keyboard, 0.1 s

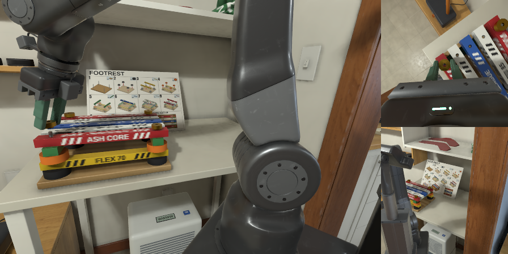R -323 128 407, -38 92 7, 18 0 98, 29. Base. Camera 286, 1 30 95, 100 -4 0

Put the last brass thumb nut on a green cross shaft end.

> f3 x29
